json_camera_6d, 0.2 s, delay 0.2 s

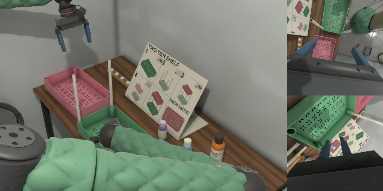R -82 143 1461, 12 4 99, -46 -88 8, 32. L -275 -212 1538, 19 90 39, -77 38 -51, 110. Base. Camera 1879, 0 -80 -60
{"right": {"position": [-0.082, 0.143, 1.461], "rotation": [-0.879, 0.469, 0.086, -0.462, -0.883, 0.085], "gripper": 0.032}, "left": {"position": [-0.275, -0.212, 1.538], "rotation": [0.605, 0.202, -0.770, -0.773, 0.379, -0.508], "gripper": 0.110}, "base": [0.000, 0.000, 0.000]}

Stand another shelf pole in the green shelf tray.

{"right": {"position": [-0.031, 0.168, 1.441], "rotation": [-0.975, 0.209, 0.074, -0.189, -0.957, 0.219], "gripper": 0.032}, "left": {"position": [-0.274, -0.212, 1.538], "rotation": [0.605, 0.203, -0.770, -0.774, 0.378, -0.509], "gripper": 0.110}, "base": [0.000, 0.000, 0.000]}
